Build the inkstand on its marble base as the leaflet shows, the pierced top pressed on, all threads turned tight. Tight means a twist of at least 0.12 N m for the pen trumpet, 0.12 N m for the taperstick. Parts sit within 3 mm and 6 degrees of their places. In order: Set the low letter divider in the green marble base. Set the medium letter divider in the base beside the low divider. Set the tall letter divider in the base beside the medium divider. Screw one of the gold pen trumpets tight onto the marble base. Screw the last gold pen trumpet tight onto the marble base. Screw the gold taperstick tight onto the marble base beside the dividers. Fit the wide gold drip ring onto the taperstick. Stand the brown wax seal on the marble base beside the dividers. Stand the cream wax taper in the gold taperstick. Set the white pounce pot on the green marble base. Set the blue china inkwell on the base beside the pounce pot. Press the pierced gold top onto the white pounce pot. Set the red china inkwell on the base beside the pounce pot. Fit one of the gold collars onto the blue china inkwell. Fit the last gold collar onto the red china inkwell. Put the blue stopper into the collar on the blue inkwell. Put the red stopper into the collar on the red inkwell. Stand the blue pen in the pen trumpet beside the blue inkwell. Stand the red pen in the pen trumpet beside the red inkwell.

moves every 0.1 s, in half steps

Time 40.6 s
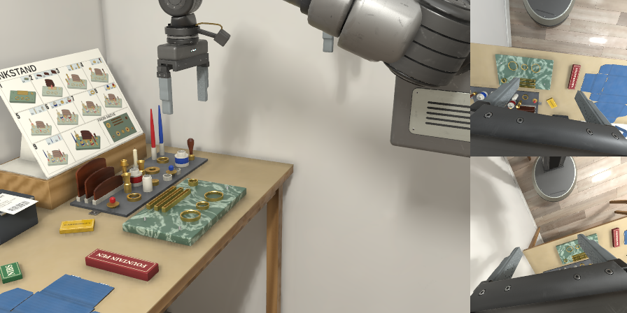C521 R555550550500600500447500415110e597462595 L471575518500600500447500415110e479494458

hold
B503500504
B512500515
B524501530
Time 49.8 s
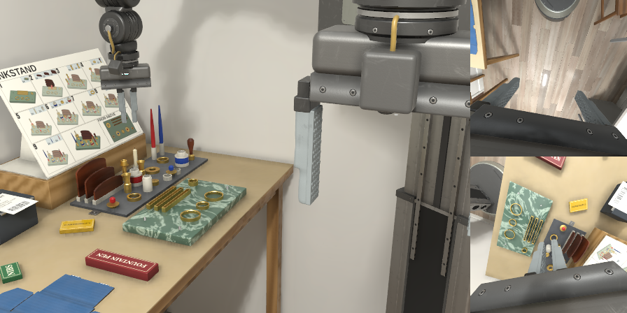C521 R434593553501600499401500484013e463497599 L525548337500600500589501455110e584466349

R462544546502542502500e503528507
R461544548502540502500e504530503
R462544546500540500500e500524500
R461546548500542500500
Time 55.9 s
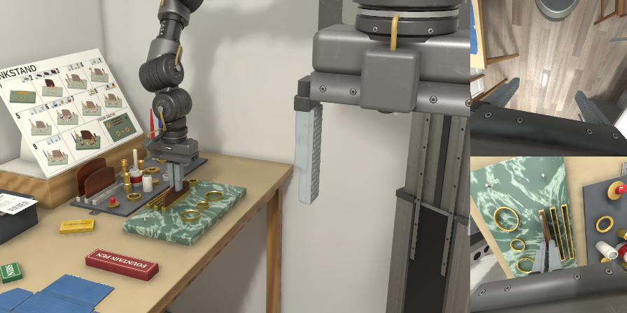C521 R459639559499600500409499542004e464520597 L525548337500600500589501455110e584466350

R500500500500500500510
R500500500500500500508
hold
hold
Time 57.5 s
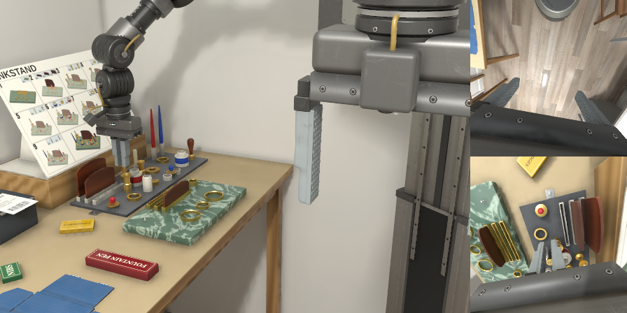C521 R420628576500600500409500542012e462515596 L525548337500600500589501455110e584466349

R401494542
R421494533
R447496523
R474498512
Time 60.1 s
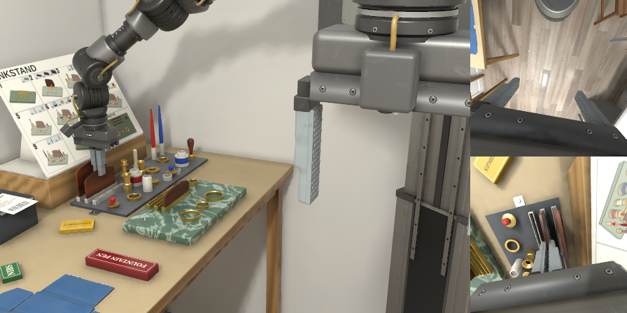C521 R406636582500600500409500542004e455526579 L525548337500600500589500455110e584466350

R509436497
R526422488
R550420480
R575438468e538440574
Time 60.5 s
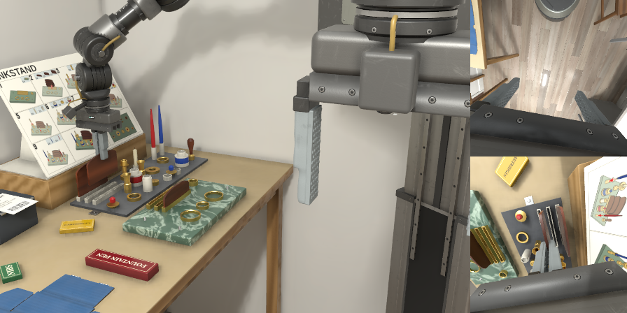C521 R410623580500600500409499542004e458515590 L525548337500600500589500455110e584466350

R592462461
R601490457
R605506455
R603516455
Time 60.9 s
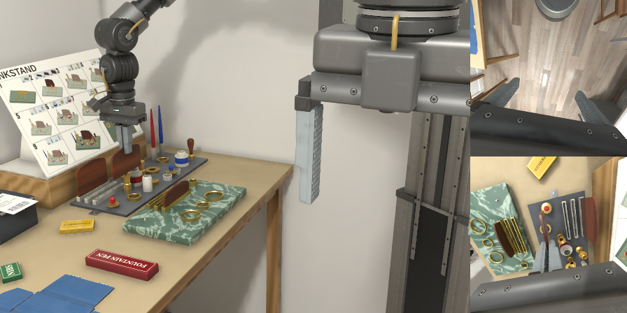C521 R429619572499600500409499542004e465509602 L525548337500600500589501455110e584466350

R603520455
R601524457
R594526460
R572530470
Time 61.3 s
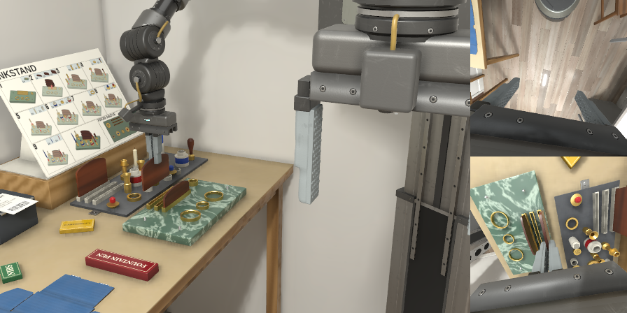C521 R448623564500600500409499542004e468511604 L525548337500600500589501455110e584466350

R544532481
R517528493
hold
R500504500
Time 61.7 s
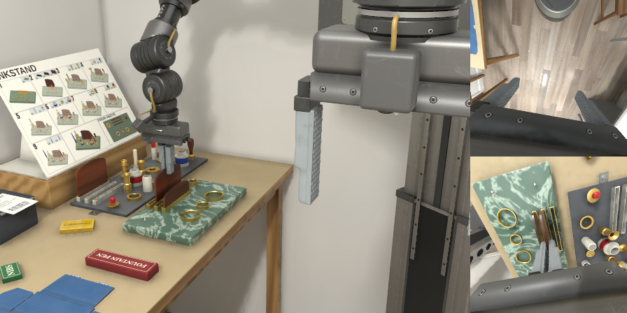C521 R454628562500600500409500542004e467514603 L525548337500600500589500455110e584466349

hold
hold
hold
R500508500
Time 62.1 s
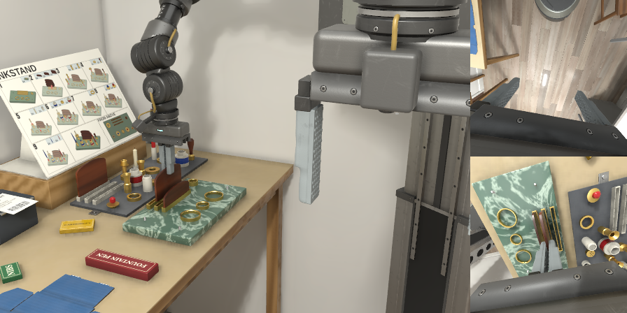C521 R454628562500600500409500542004e467514603 L525548337500600500589501455110e584466349

R500516502500500502500
R502520502e492504488
R500520500e492506488
R500518498
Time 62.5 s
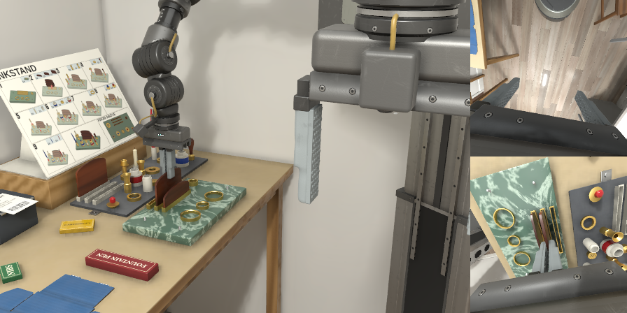C521 R454632562499600500409499542004e466515601 L525548337500600500589500455110e584466349

R502516500
hold
hold
R500500500
hold
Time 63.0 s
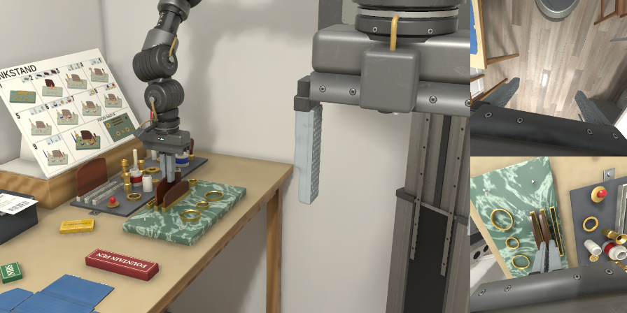C521 R454634562499600500409499542004e465516600 L525548337500600500589500455110e584466349

hold
R500500500500500500510
R500500500500500500508
hold
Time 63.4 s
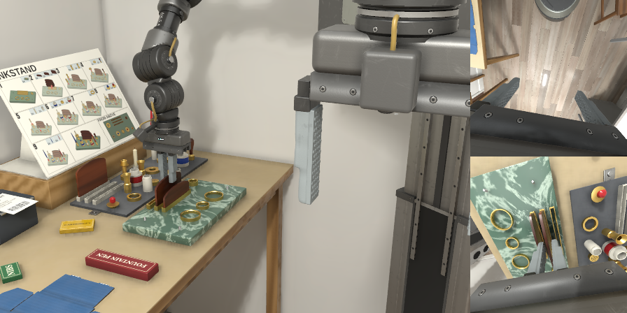C521 R454634562499600500409499542014e465516600 L525548337500600500589501455110e584466349

hold
R502490500
R502474500
R487452506
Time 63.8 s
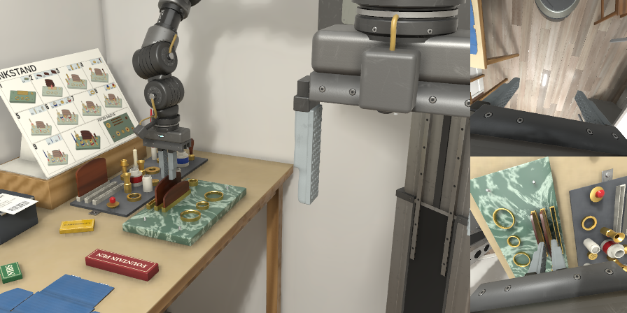C521 R454631562499600500409499542012e466515601 L525548337500600500589500455110e584466349

R463434516
R434440527
R410464539
R392490546500500498500
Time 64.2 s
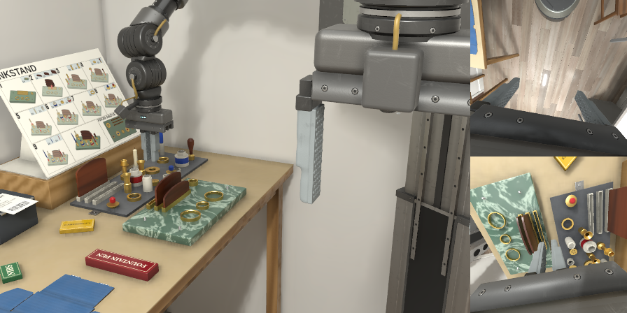C521 R441621568499600500409499542012e468510605 L525548337499600500589501455110e584466349

R384502549
R384506549
R384506549e459508444
R388504548
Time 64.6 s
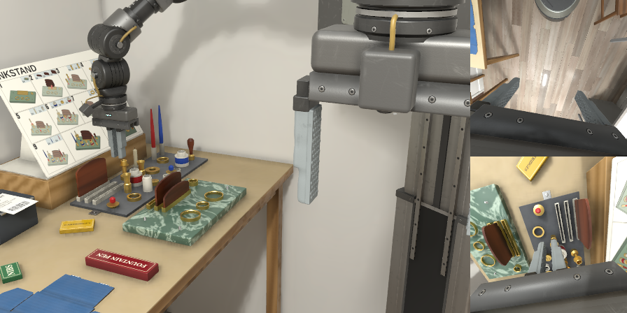C521 R418622577500600499409501542012e462512597 L525548337500600500589500455110e584466349

R391502546
R406504540502500500500
R430504530
R456502517
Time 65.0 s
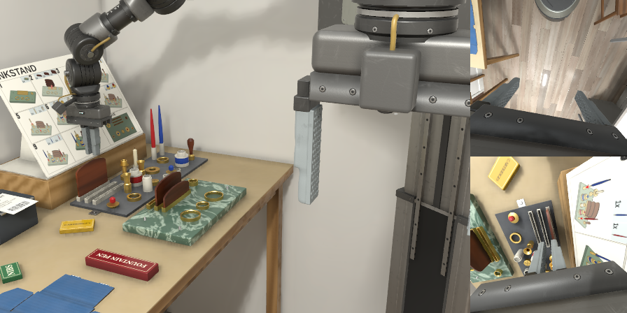C521 R401623584501600500409501542012e454517582 L525548336500600500589500455110e584466349

hold
R495500503
R502500502
hold
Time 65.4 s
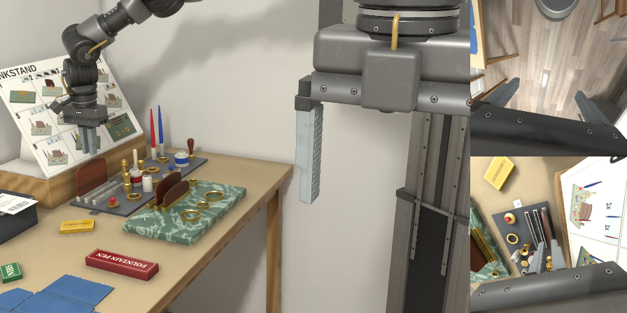C521 R400623585500600500409500542012e453519579 L525548337500600500589501455110e584466350

R500502500
R500512500
R500522500
R500534498
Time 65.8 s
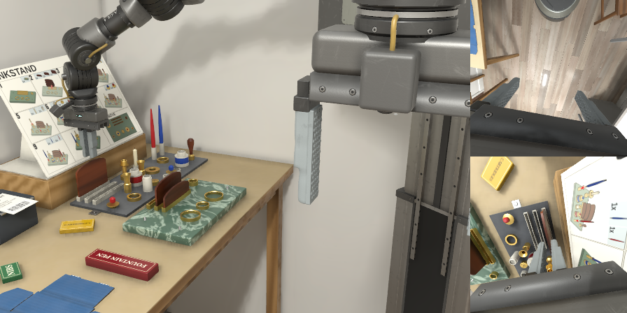C521 R400625585500600500409500542012e453521578 L525548337500600500589500455110e584466349

R502540500
R500536500
R500524500
hold
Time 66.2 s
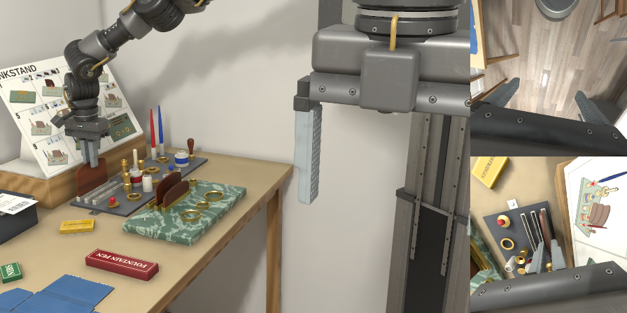C521 R400632584500600500409500542012e453527574 L525548337500600500589500455110e584466349

hold
hold
R500500500500500500488
R500500500
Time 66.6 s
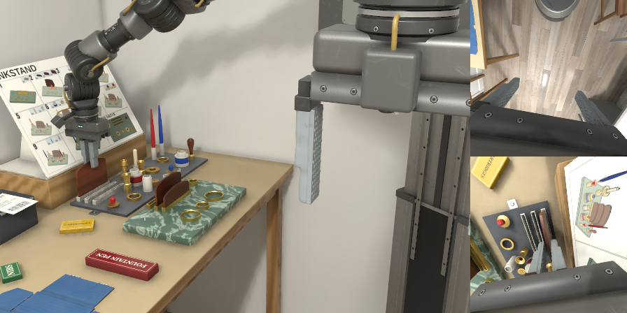C521 R400632584500600500409500542012e453527574 L525548337500600500589501455110e584466349

hold
hold
hold
hold
R502494500
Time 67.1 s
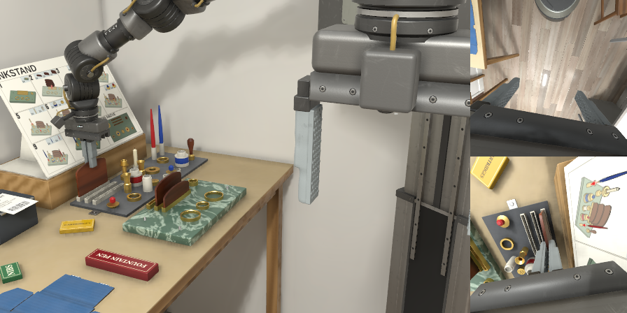C521 R400632585500600500409500542004e453527574 L525548337500600500589500455110e584466350

R502482500
R504462499
R511438496
R531428487
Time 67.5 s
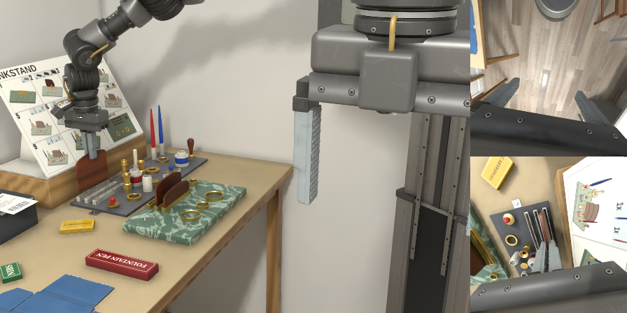C521 R401624584500600500409500542004e453521579 L525548337500600500589500455110e584466350

R557428475
R581448465
R596470462 L502498500
R601492459
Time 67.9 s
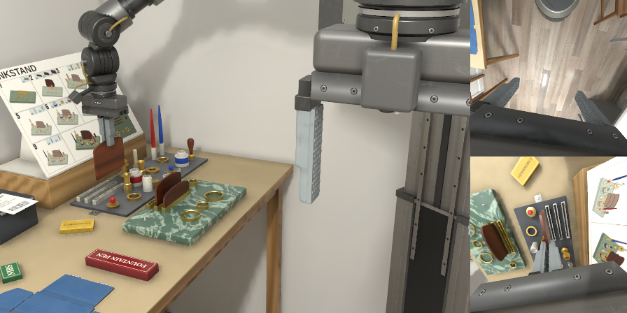C521 R417615578500600501409499542004e461509596 L525548337500600500589501455110e584466350

R603504455
R604512453
R603514455
R599514456
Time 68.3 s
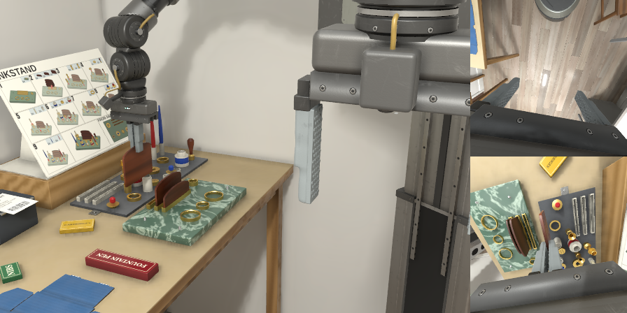C521 R436617569500600500409500542004e467508604 L525548337500600500589500455110e584466350

R594518462
R575524468
R544530483
R516526493
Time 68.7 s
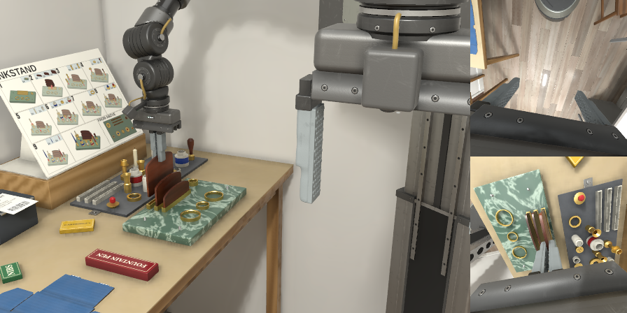C521 R449622564500600500409500542004e469510605 L525548337500600500589501455110e584466350

R503516496
hold
hold
hold
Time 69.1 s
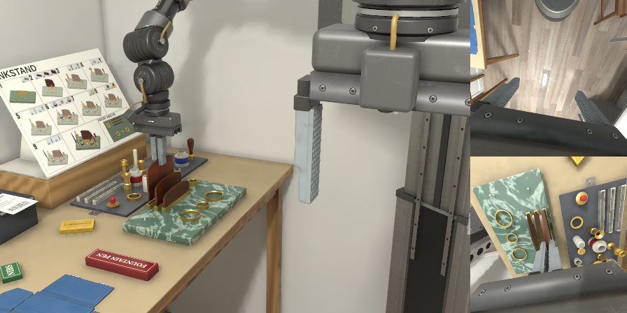C521 R449623564500600500409500542004e468511604 L525548337500600500589500455110e584466349

hold
R500506502500500502500
R500514502e493498493
R500520502e490500488
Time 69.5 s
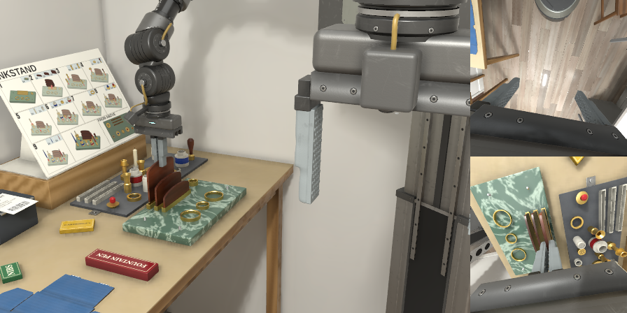C521 R449624564500600500409500542004e468511604 L525548337500600500589501455110e584466349

R500520500e490508486
R500518500
R500516500
hold
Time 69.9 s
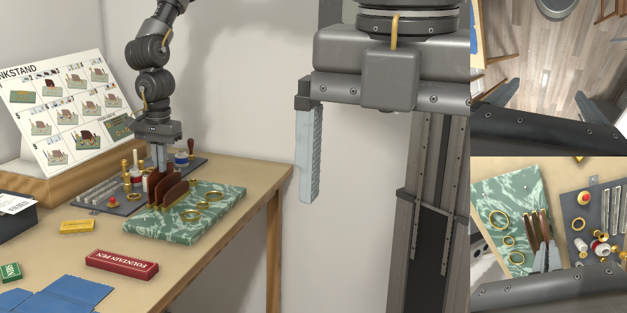C521 R449628564499600500409499542004e466512602 L525548337500600500589501455110e584466349

hold
hold
R502500500500500500510
R502500500500500500508
hold
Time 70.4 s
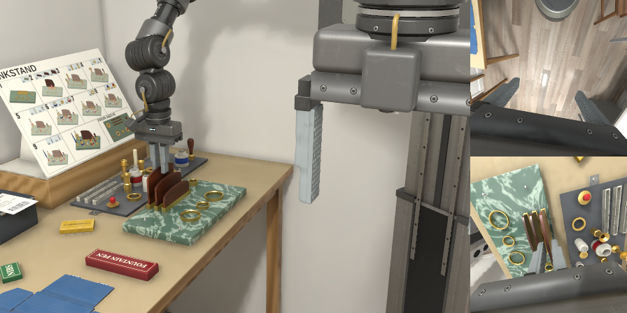C521 R449628564499600500409500542014e466513602 L525548337500600500589501455110e584466349

hold
R500498500
R500486500
R498470502
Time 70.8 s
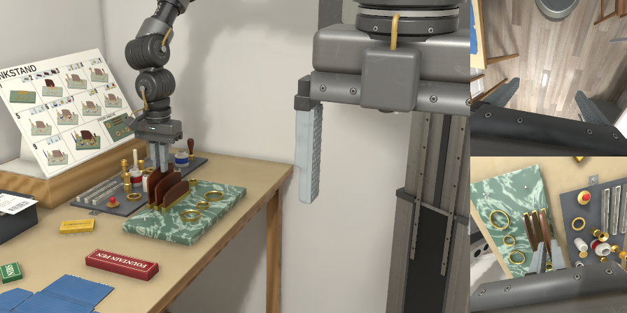C521 R449628564500600500409500542012e466512602 L525548337500600500589500455110e584466349

R488448508500502500500
R476438520500504500520
R455464537500508500500
R436504554500510500500
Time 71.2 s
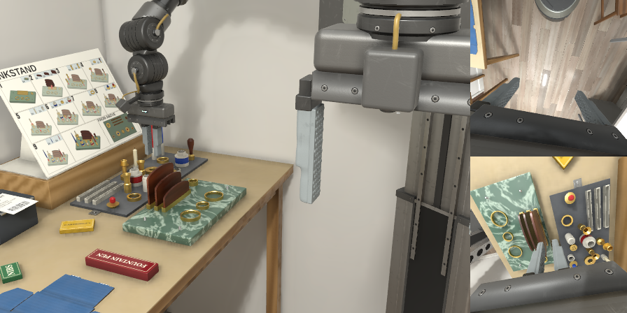C521 R445618568499600500410499544016e470508607 L525548336500600500589501455110e584466349

R424538562500512498500
R425552560500510498500
R432556555500510500500
R438550550502508502500
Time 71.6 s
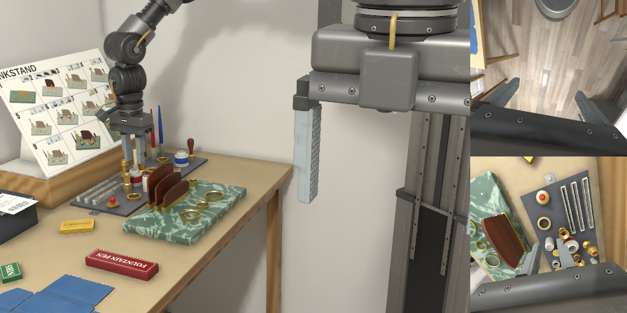C521 R430627579501600500414501551032e466512602 L525548337500600500589500455110e584466349

R453538538502506502500
R467526525
R483512513
R495504505
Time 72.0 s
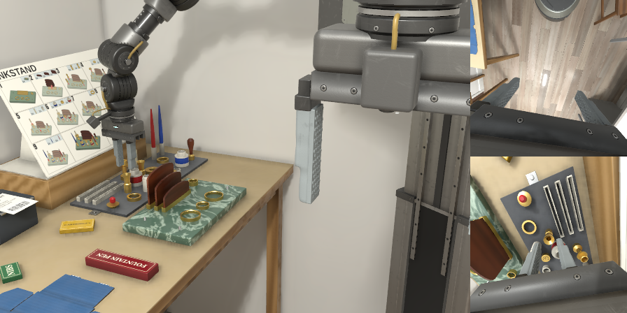C521 R423633585500600500415500553032e463517597 L525548337500600500589501455110e584466349

hold
hold
hold
R500518500
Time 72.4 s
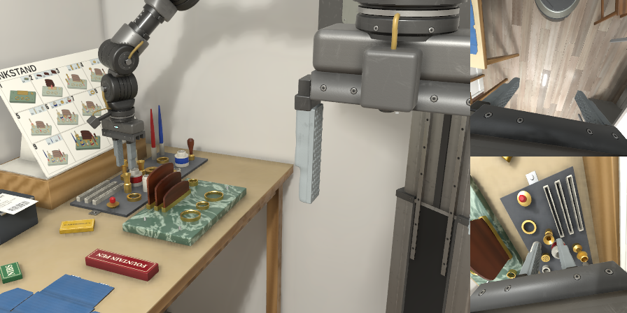C521 R423633585500600500415500553032e463517597 L525548337500600500589501455110e584466349

R500538500
R500544500
R500534500e491518480
R500520500
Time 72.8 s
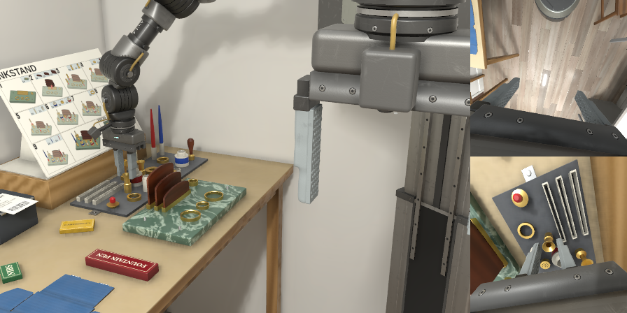C521 R423641585500600500415500553032e461521593 L525548337500600500589500455110e584466349

hold
hold
R502498500500500500485
hold
